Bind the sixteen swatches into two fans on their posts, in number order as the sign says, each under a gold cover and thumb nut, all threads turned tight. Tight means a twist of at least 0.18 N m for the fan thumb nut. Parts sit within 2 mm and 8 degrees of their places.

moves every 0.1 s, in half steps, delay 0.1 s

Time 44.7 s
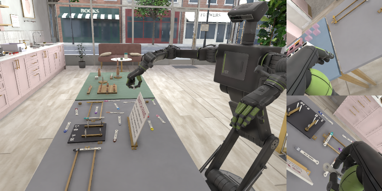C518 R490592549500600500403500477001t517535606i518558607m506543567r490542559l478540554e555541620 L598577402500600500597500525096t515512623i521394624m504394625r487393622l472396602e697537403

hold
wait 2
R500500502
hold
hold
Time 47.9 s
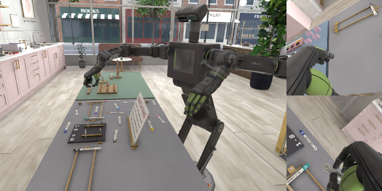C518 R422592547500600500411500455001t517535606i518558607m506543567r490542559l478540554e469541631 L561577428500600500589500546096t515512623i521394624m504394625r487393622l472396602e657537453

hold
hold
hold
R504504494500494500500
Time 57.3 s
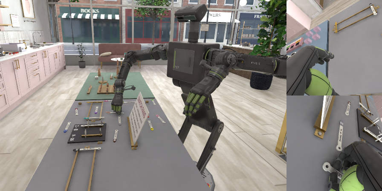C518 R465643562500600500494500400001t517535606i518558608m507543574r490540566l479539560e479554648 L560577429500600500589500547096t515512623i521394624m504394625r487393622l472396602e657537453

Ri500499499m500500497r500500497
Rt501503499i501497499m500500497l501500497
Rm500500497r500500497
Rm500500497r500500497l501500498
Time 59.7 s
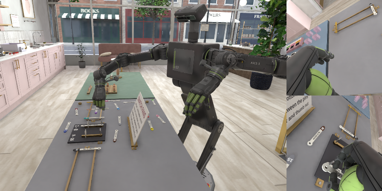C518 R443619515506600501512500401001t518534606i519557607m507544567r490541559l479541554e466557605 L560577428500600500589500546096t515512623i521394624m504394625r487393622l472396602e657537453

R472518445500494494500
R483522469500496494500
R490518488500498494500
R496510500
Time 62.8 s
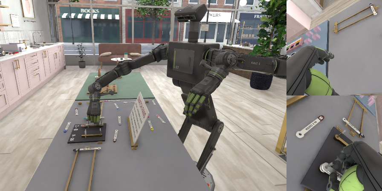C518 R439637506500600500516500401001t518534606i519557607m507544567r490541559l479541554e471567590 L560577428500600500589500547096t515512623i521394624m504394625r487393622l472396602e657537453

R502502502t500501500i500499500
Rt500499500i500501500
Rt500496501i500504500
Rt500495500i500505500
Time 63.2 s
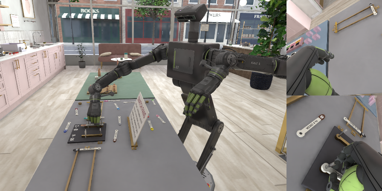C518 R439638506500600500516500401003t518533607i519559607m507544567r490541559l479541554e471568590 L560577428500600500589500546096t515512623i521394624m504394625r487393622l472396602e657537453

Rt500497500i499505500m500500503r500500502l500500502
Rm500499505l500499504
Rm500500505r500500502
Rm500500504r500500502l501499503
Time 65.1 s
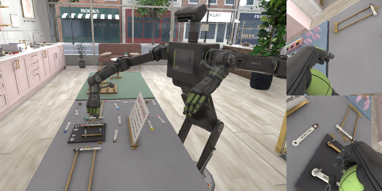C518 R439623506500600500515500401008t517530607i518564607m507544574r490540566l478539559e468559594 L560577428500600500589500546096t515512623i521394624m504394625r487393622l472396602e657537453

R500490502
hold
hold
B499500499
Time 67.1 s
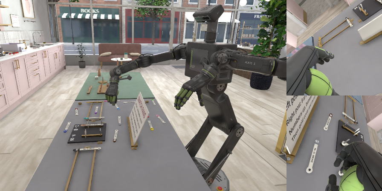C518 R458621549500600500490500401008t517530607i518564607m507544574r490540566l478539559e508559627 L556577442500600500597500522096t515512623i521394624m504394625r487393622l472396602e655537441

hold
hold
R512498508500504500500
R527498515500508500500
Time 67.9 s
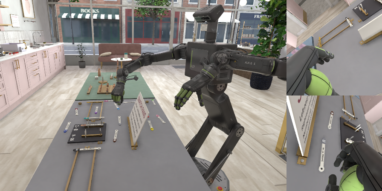C518 R472623555500600501473501404008t517530607i518564607m507544574r490540566l478539559e511557643 L555577442500600500597500522096t515512623i521394624m504394625r487393622l472396602e655537441

R603506542498532500500
R605508542500532498500
R603508538500534498500
R601508532498534500500e530516541
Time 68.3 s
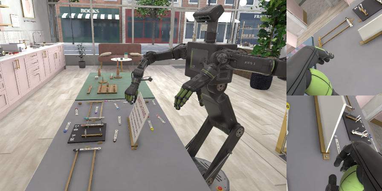C518 R494625564500600501451501413008t517530607i518564607m507544574r490540566l478539559e519557658 L555577442500600500597500522096t515512623i521394624m504394625r487393622l472396602e655537441

R601508520498534500500
R604510508500534498500
R600510490500534498500
R595512474500534500500
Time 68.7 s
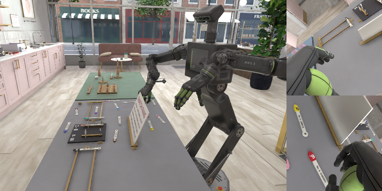C518 R516627566500600500431501428008t517530607i518564607m507544574r490540566l478539559e522565659 L555577443500600500597500522096t515512623i521394624m504394625r487393622l472396602e655537441

R582510455500534500500
R570512441500534500500e490580392
R553512422500534500500e497576370
R543512412500534500500e507570360
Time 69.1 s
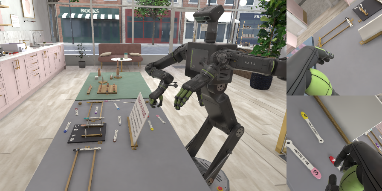C518 R531630553500600500415500447008t517530607i518564607m507544574r490540566l478539559e521582637 L555577442500600500597500522096t515512623i521394624m504394625r487393622l472396602e655537441

R535510413500530500500
R529508427502524500500
R520504447500518500500
R513502470500512500500
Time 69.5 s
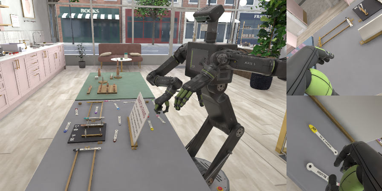C518 R537632536500600500407500464008t517530607i518564607m507544574r490540566l478539559e526592614 L555577442500600500597500522096t515512623i521394624m504394625r487393622l472396602e655537441

R506502488
hold
R500498502
hold
hold
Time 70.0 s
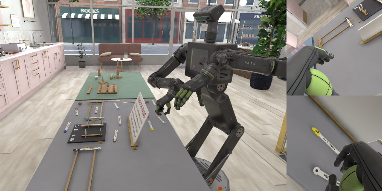C518 R538632534500600501406500466008t517530607i518564607m507544574r490540566l478539559e527593611 L555577442500600500597500522096t515512623i521394624m504394625r487393622l472396602e655537441

hold
R502508502
R502520500
R502534500e506506502
R502540498e506508502
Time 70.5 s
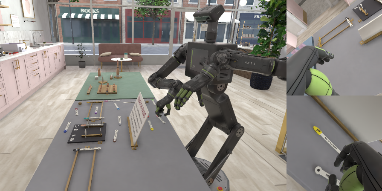C518 R538636534500600501406500466008t517530607i518564607m507544574r490540566l478539559e528594611 L555577442500600500597500522096t515512623i521394624m504394625r487393622l472396602e655537441

R502540500498500500500e508508502
R502532500
R500518502
R502508502
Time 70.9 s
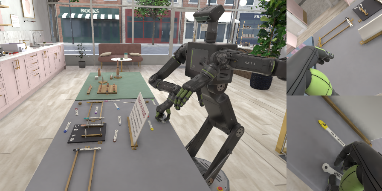C518 R538644534500600500406500466008t517530607i518564607m507544574r490540566l478539559e529595612 L555577442500600500597500522096t515512623i521394624m504394625r487393622l472396602e655537441

hold
hold
R500502502t500505500i500496501
hold
Ri500496500
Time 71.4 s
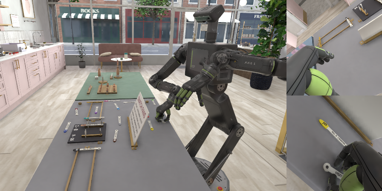C518 R538644533500600499406500466003t517534606i518561608m507544574r490540566l478539559e529595612 L555577442500600500597500522096t515512623i521394624m504394625r487393622l472396602e655537441

Ri500495500
Rt500501500
Rt500497500i500501500
Rt500500499i500499499m500500499r500500499l500500499
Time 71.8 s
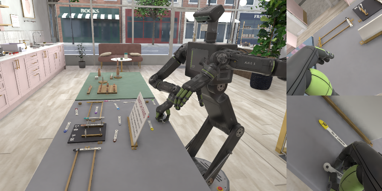C518 R538644533500600499406500466002t517534606i518558607m507544574r490540566l478539559e529595612 L555577442500600500597500522096t515512623i521394624m504394625r487393622l472396602e655537441

Rt500502499i500497499m500500497r500500497l501500497
hold
Rm500500497r500500497l501501497
Rm500500497r500500497
Rm500500497l500501498
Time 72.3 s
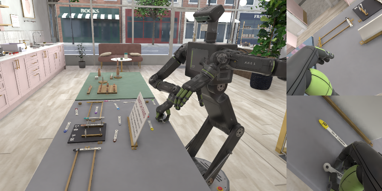C518 R538644533500600499406500466001t517534606i518558607m507544570r490540562l479540556e529595612 L555577442500600500597500522096t515512623i521394624m504394625r487393622l472396602e655537441

Rm500500497r500501498
hold
R502498504
R502492504
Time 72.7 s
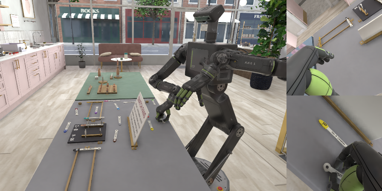C518 R538644533500600500406500466001t517534606i518558607m507544567r490541560l479540554e529595612 L555577442500600500597500522096t515512623i521394624m504394625r487393622l472396602e655537441

R502484504
R502472504
R506460510500498500500t501503499
R509450520500492500500r500501500
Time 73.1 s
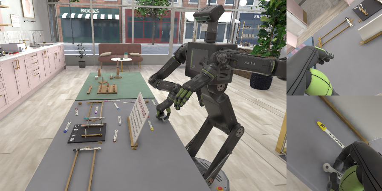C518 R538638534500600500406500466001t517534606i518557608m507544567r490541560l479540554e528595612 L555577442500600500597500522096t515512623i521394624m504394625r487393622l472396602e655537441

R513442536500486500500e477476525
R512442552500480502500t500503499i501497499e472470543
R500452562500472500500e469460569
R478466563500468500500e469450591
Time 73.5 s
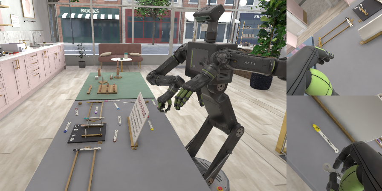C518 R540627544500600500412500452001t518534607i519557608m507544567r490542560l479540554e523588622 L555577442500600500597500522096t515512623i521394624m504394625r487393622l472396602e655537441

R446478556500466500500e472434605
R422490549500466500500e482424611
R406496543500466500500
R400498540500466500500
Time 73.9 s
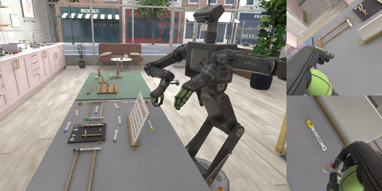C518 R525625555500600500427500432001t518534607i519557608m507544567r490542560l479540554e519573645 L555577442500600500597500522096t515512623i521394624m504394625r487393622l472396602e655537441

R398498540500466500500
R396498542500466500500
R396498540500466500500
R397496536498464500500
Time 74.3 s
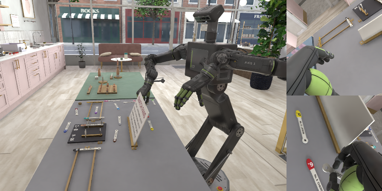C518 R502625563501600501446501416001t518534607i519557608m507544567r490542560l479540554e520559658 L555577442500600500597500522096t515512623i521394624m504394625r487393622l472396602e655537441

R401496524498466498500
R403494514498468496500
R402492502496468494500
R398490494496468494500
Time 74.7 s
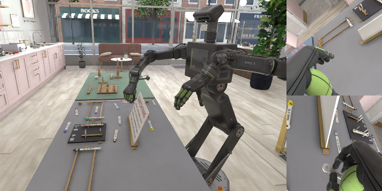C518 R480624566504600499467500405001t518534607i519557608m507544567r490542560l479540554e516554655 L555577442500600500597500522096t515512623i521394624m504394625r487393622l472396602e655537441

R404490490498470494500
R416490489498472494500
R438494492498478492500
R458496494498486492500
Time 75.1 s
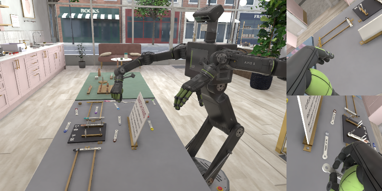C518 R463622564510599499487500401001t518534607i519557608m507544567r490542560l479540554e510558640 L555577442500600500597500522096t515512623i521394624m504394625r487393622l472396602e655537441

R478496499498492496500
hold
hold
hold
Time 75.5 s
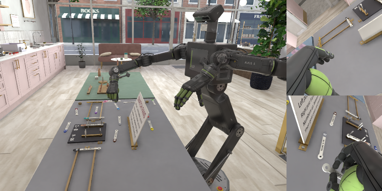C518 R460622563512599498491499400001t518534607i519557608m507544567r490542560l479540554e509558635 L555577442500600500597500522096t515512623i521394624m504394625r487393622l472396602e655537441

hold
R500500502
hold
hold
hold
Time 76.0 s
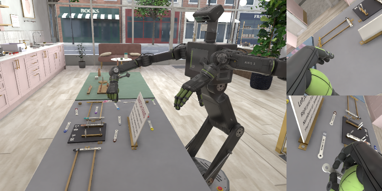C518 R460622563512599498490499400001t518534607i519557608m507544567r490542560l479540554e509559635 L555577442500600500597500522096t515512623i521394624m504394625r487393622l472396602e655537441

R502498502 B504500505
B515500518
B528501533
B539501545
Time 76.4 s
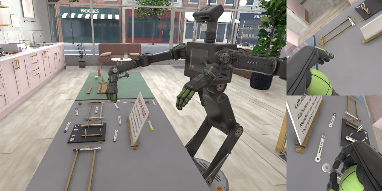C518 R456621554511599498495499400001t518534607i519557608m507544567r490542560l479540554e501559627 L558576438499600500596501527096t515512623i521394624m504394625r487393622l472396602e656537441

B545502552
B546502554
R502498500 B543502551
B536501543
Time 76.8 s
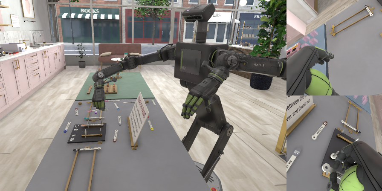C518 R442623519512599501511499401001t518534607i519557608m507544567r490542560l479540554e477559599 L560578420500600501591499542096t515512623i521394624m504394625r487393622l472396602e659537440

B524501530
B511500514
hold
hold
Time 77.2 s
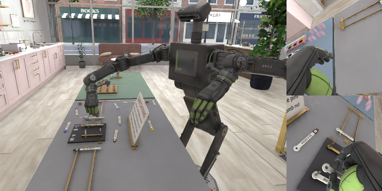C518 R440622506512599502517500401001t518534607i519557608m507544567r490542560l479540554e469558590 L563577415500600500588500547096t515512623i521394624m504394625r487393622l472396602e661537440

hold
hold
hold
hold
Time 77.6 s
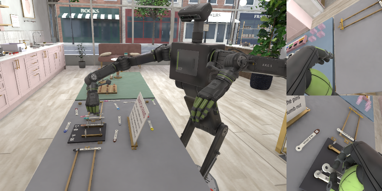C518 R440622507512599501516499401001t518534607i519557608m507544567r490542560l479540554e469559589 L563577415500600500588500547096t515512623i521394624m504394625r487393622l472396602e660537440

hold
hold
hold
R502496500
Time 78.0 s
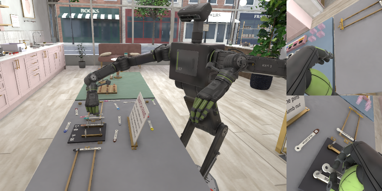C518 R440622507512599501516499401001t518534607i519557608m507544567r490542560l479540554e469559589 L563577415500600500588500547096t515512623i521394624m504394625r487393622l472396602e660537440

R500496496
R500496496502500500500
hold
hold
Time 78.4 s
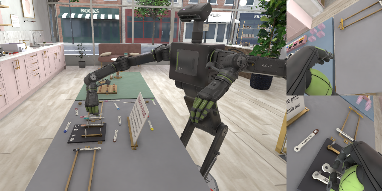C518 R440622506512599502516500401001t518534607i519557608m507544567r490542560l479540554e469558588 L563577415500600500588500547096t515512623i521394624m504394625r487393622l472396602e660537440

hold
hold
R502504502
R502510502
R500518504500502500500
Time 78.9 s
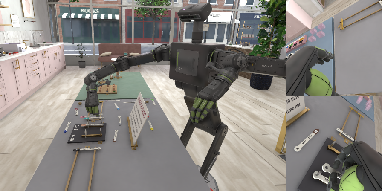C518 R440623506512599502516500401001t518534607i519557608m507544567r490542560l479540554e469559588 L563577415500600500588500547096t515512623i521394624m504394625r487393622l472396602e660537440

R500524504498504500500
R502524504
R502522502500502500500
R500518502500502504500
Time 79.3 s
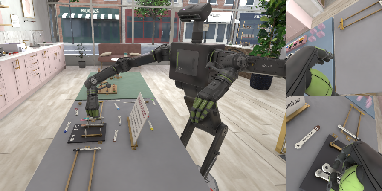C518 R440628507512599502514500401001t518534607i519557608m507544567r490542560l479540554e470562588 L563577415500600500588500547096t515512623i521394624m504394625r487393622l472396602e660537440

R500518502500500508500
R502520504498500512500
R504520502497500516500
R502520502497500514500
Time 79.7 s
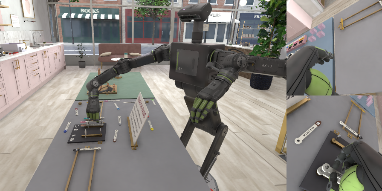C518 R440633507504600501514500401001t518534607i519557608m507544567r490542560l479540554e471563590 L563577415500600500588500547096t515512623i521394624m504394625r487393622l472396602e660537440

R502520502498500508500
R502518502
R502510502500500502500t501502499i500498499
R500502502t500501500i500499500
